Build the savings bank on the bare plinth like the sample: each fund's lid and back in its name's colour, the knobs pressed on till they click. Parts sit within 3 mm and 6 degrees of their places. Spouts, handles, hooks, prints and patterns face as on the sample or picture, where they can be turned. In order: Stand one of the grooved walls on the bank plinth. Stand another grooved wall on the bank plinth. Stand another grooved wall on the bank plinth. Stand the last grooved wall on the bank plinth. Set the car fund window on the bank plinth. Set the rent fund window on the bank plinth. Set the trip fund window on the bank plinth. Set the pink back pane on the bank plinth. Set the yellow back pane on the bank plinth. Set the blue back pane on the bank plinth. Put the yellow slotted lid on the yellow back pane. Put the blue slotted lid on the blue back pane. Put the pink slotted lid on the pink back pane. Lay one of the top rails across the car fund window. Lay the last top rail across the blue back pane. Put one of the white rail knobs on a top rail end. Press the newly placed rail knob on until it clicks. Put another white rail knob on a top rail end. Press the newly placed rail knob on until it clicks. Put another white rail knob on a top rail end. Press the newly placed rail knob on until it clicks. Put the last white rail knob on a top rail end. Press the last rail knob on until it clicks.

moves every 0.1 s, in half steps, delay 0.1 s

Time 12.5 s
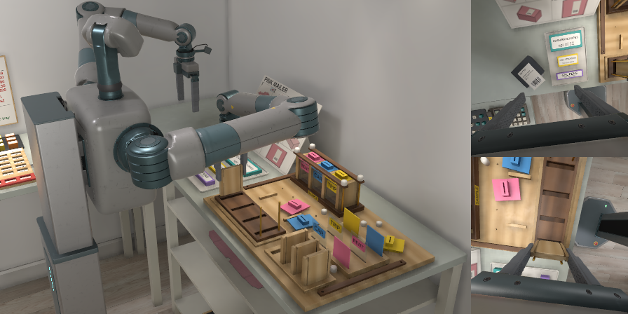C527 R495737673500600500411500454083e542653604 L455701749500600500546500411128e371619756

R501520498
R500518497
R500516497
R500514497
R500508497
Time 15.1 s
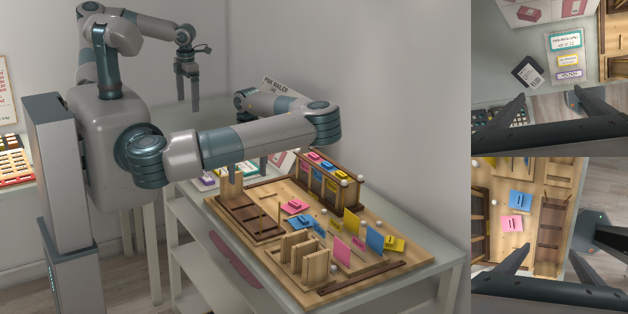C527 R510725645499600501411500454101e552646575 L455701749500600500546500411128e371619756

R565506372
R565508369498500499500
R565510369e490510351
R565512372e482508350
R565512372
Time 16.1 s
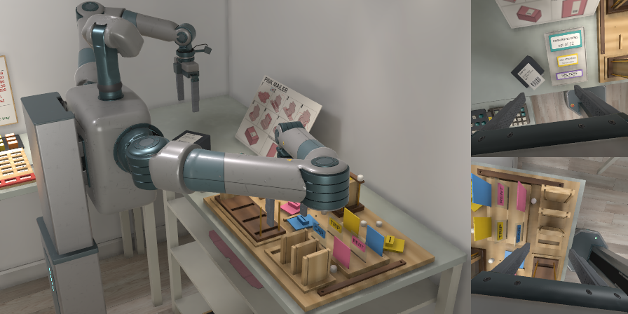C527 R537730592500600501411500454101e546652510 L455701749500600500546500411128e371619756

R521504458e480500463
hold
hold
hold
hold
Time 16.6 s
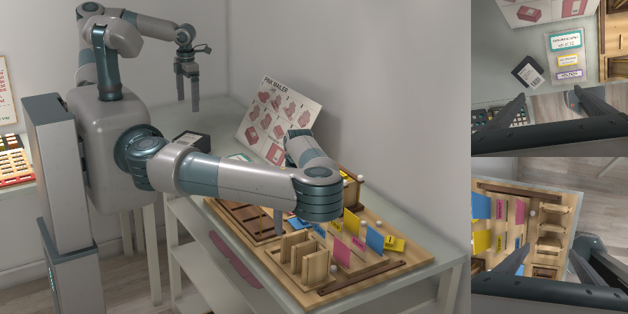C527 R541731585500600501411500454101e541653500 L455701749500600500546500411128e371619756

hold
hold
R498500499
R497500500
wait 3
R498512499
R498526499
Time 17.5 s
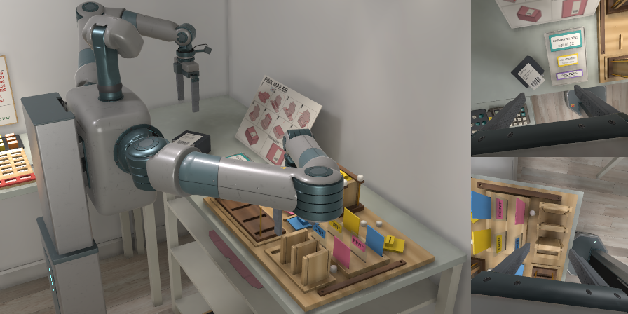C527 R541731586500600500411500454101e541653501 L455701749500600500546500411128e371619756

R498550499
R498562499
R498560499
R498546499
R498526499
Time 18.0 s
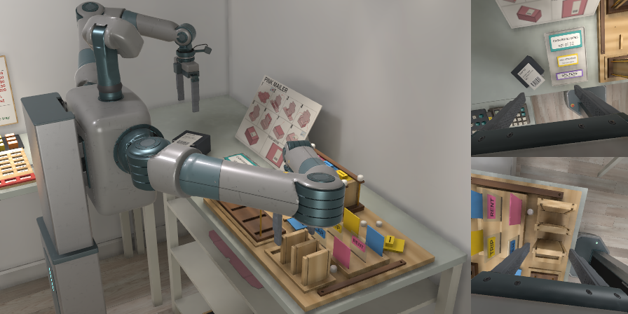C527 R541741586500600500411500454101e542658502 L455701749500600500546500411128e371619756

hold
hold
R498500499500500500460
R500498497500500500460
R500498497500500500460
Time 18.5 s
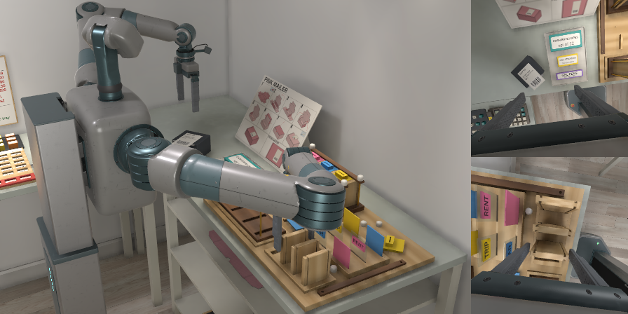C527 R541744586500600500411500454097e543660502 L455701749500600500546500411128e371619756

R500498497500500500490
R498496499500500500490
R498486499500500500490
R498472499
R500450500e499472502
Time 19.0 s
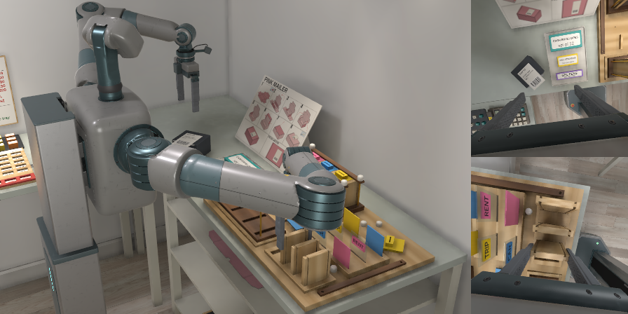C527 R541743586500600500411500454083e542660502 L455701749500600500546500411128e371619756

R498428499
R497400500
R492382507
R484380528
R471388553e522434558
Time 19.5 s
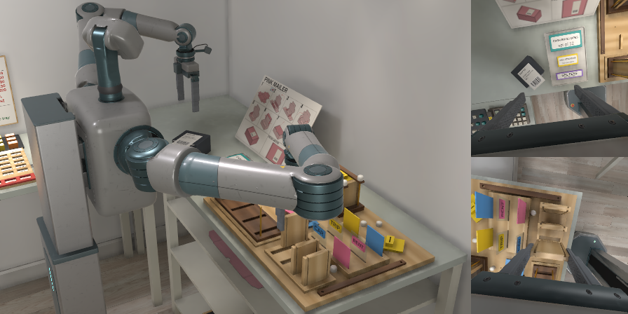C527 R540725586500600501411500454083e541652501 L455701749500600500546500411128e371620755

R458410581
R445430601
R437454612
R434470620e534458642
R433486622
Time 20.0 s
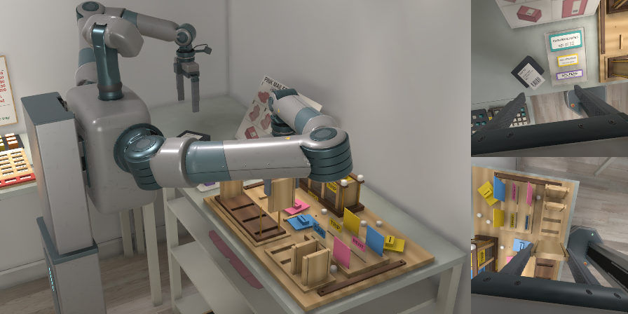C527 R531709605500600500411500454083e548640519 L455701749500600500546500411128e371619756

R431498623
R433510622
R433520622
R435534618e500508649
R436546614e493518644
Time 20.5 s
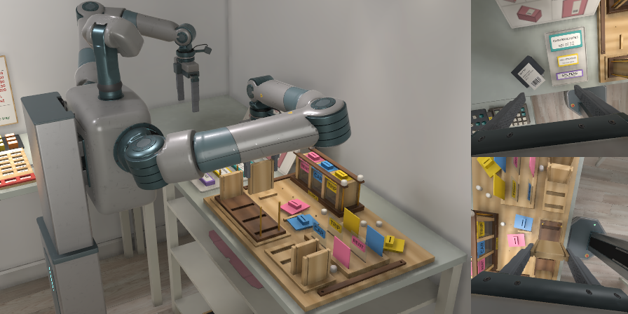C527 R517710632500600499411499454083e552635552 L455701749500600500546500411128e371619756

R442562606e490530632
R447578595
R458590574
R470594550
R485578527
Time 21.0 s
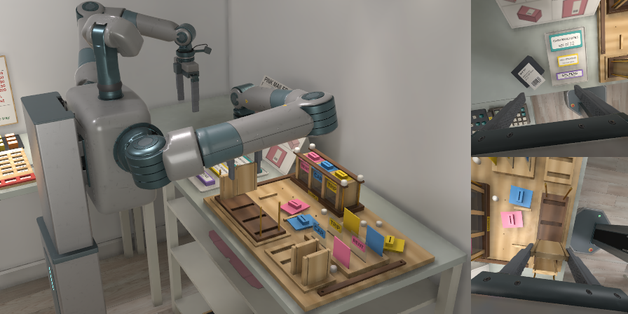C527 R506725653500600499411499454083e550642580 L454701749500600500546500411128e371619756

R493556510
R497530500
hold
R500502497
hold
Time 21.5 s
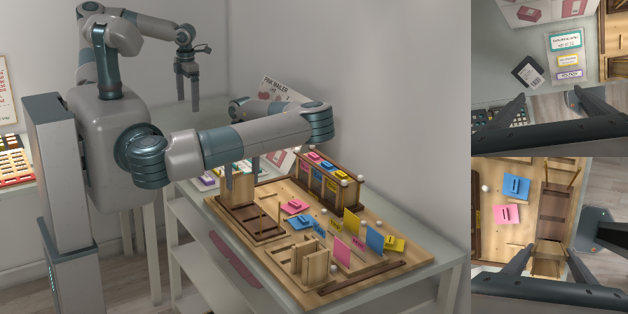C527 R504735656500600500411500454083e550650586 L455701749500600500546500411128e371619756

hold
hold
hold
hold
R501496496
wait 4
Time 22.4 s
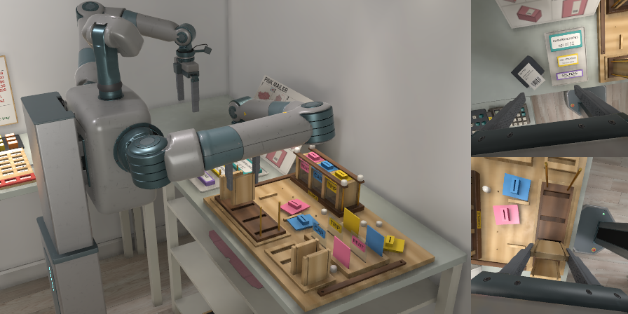C527 R505735655500600500411500454083e550650585 L455701749500600500546500411128e371619756

R497506498
R497514498
R497522498
R498524499
R498522499
R500520497
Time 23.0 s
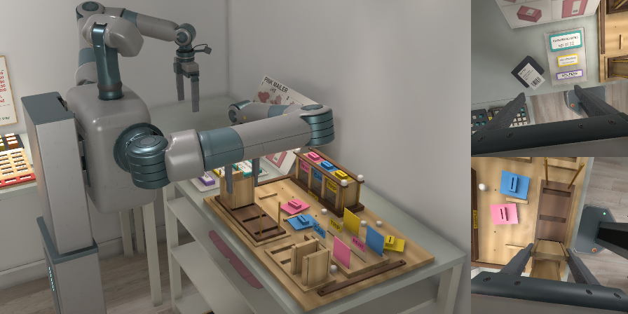C527 R504739655500600500411500454083e550652586 L455701749500600500546500411128e371619756

R500516497
R500514497
R500510497
hold
hold
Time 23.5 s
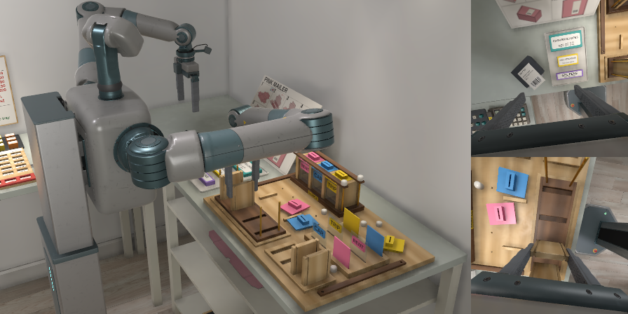C527 R504742655500600500411500454083e550655586 L455701749500600500546500411128e371619756

hold
R500498497500500500515
hold
hold
hold
R498492499
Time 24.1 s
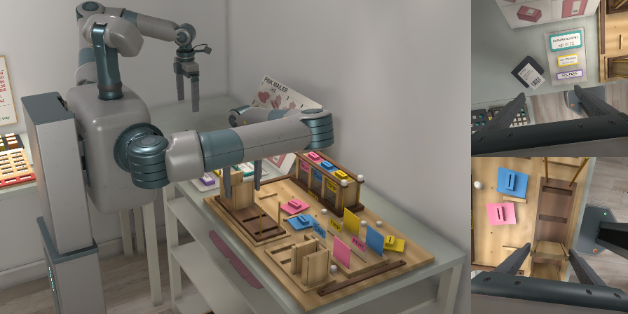C527 R504742655500600500411500454098e550655586 L455701749500600500546500411128e371619756

R497482498
R500460497e498472499
R500438497500500500503e498454496
R502426494
R502430487
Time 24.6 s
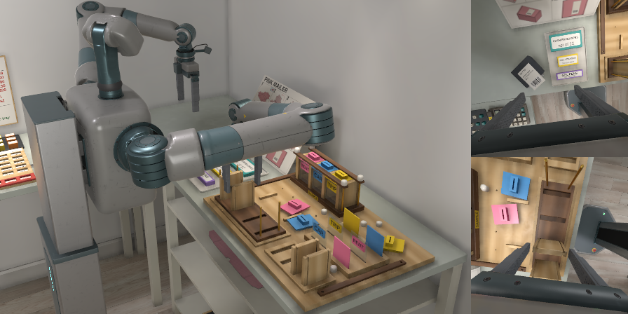C527 R504735656500600500411500454101e550651586 L455701749500600500546500411128e371618756

R513442470
R528458441
R544472413
R555484392
R561492381e518498361
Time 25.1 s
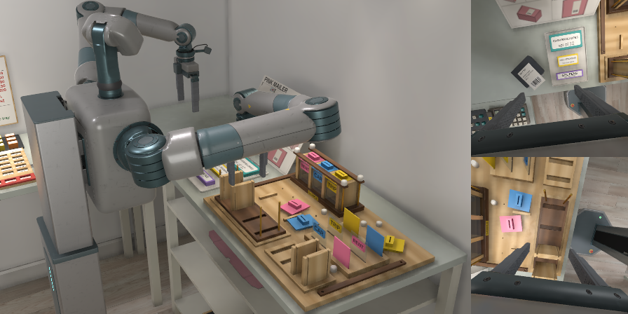C527 R510725646500600500411500454101e552644576 L455701749500600500546500411128e371618756

R563498378500500500500e511500354
R563502378
R561504376
R563508375
R563510375e478518352
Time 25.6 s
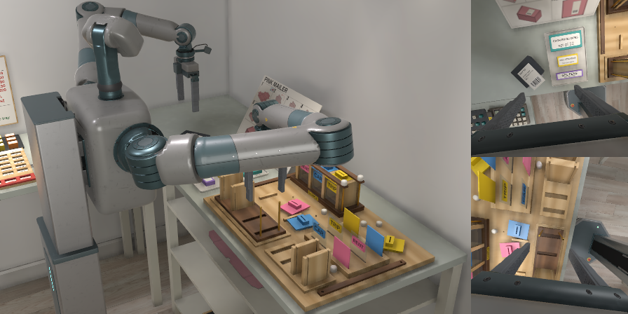C527 R523725620499600501411500454101e554644544 L454701749500600500546500411128e371619756

R563512375e469516357
R561512376
R561514376
R563514378
R560514382
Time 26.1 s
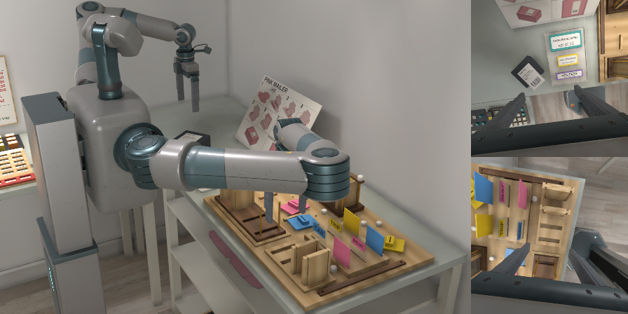C527 R537728594499600501411500453101e547648512 L455701749500600500546500411128e371619756

R555514392e445518400
R544512410
R532508437
R519502461
R509500482
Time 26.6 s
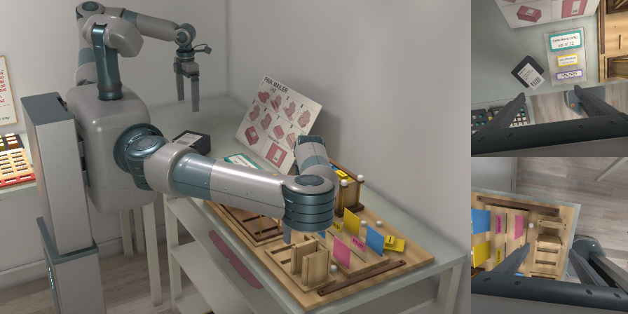C527 R547731574499600501411500454101e535653491 L455701749500600500546500411128e371619756

hold
hold
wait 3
R497500500
R496500502
hold
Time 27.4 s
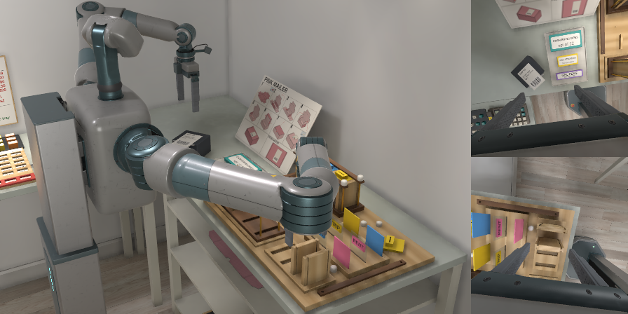C527 R547731573500600500411500454101e534653489 L455701749500600500546500411128e371619756

R497498500
hold
hold
R500510500
R500526500
R498550499
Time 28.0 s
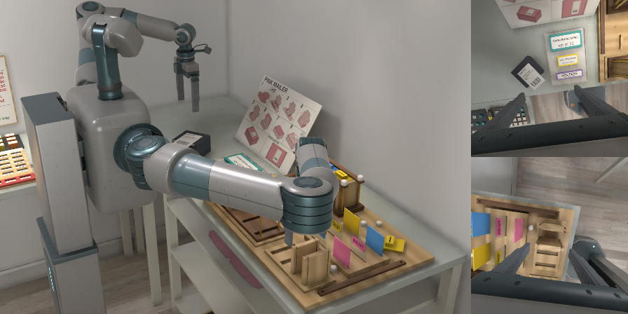C527 R547732574500600500411500454101e535653490 L455701749500600500546500411128e371619756

R498564499
R498560499
R498546499500500497500
R498524499
hold
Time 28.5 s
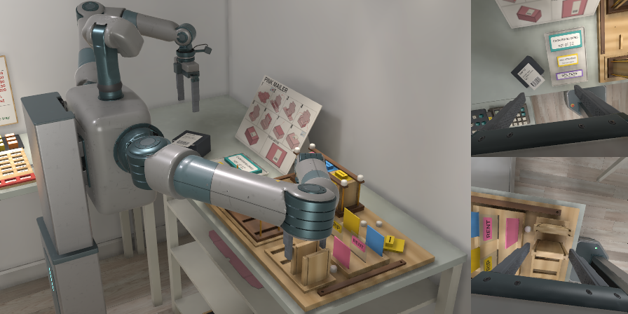C527 R547743574500600500411500454101e536658491 L455701749500600500546500411128e371619756

hold
R498500499500500500460
R498500499500500500460
R498498499500500500460
R498498499500500500490
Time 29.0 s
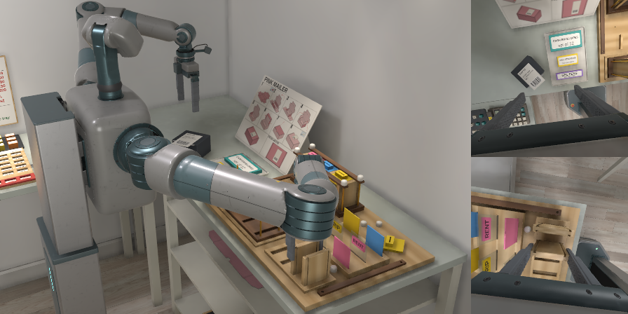C527 R547744574500600500411500454083e536658491 L455701749500600500546500411128e371619756

R498496499500500500490
R498488499500500500490
R498474499e500482500
R498452499
R499432502
R489410514
R482396531
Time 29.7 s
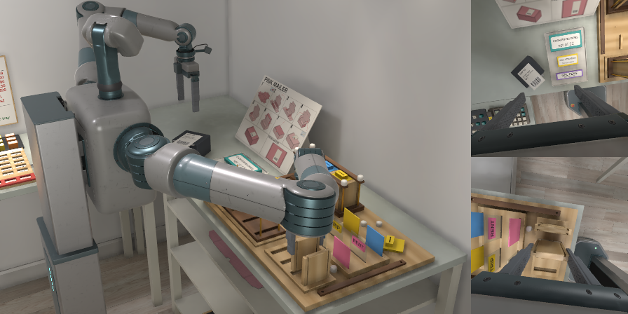C527 R547738574501600500411500454083e535655491 L455701749500600500546500411128e371619756

R470392555 L498498499
R460400575e536442569
R449416592e545444588
R444430600e546444603
R438444608e545446618
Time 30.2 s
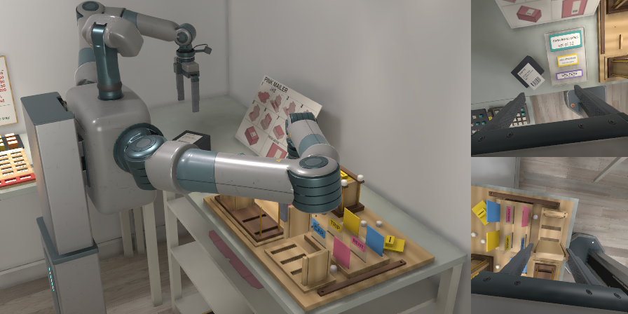C527 R541717585501600500411501454083e540645501 L455701749500600500546500411128e371619756

R437456612502500501500e540450624
R437468615e536458633
R436480617e531466637
R436494617e526476643
R436508617e519486646
